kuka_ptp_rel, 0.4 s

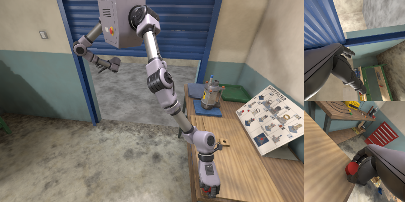R joints -29 46 44 22 -37 112, -2 -796 878, 0 0 -100, -46 -89 0, 37, tips 15 20 124, 23 72 125, 5 73 125, -11 40 62, -27 38 56. L joints -57 12 115 -43 -111 73, -87 464 1054, -83 26 -49, -21 -96 -16, 96, tips 15 12 123, 26 -105 124, 5 -106 125, -16 -106 122, -40 -102 103. Torso joints 682. Base. Camera -399 -910 1543, 48 69 -54, 83 -56 1

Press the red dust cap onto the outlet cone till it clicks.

R: PTP_REL {A1 -3.06, A2 1.34, A3 3.77, A4 0.87, A5 -1.31, A6 2.03}
R: GRIP(22.6)
R: SET_ring({ring_x -0.1, ring_y 1.0, ring_z -3.7})
R: SET_little({little_x -0.1, little_y 1.0, little_z -3.4})
L: PTP_REL {A1 -0.01, A2 -0.16, A3 -0.05, A4 -0.13, A5 0.09, A6 -0.03}
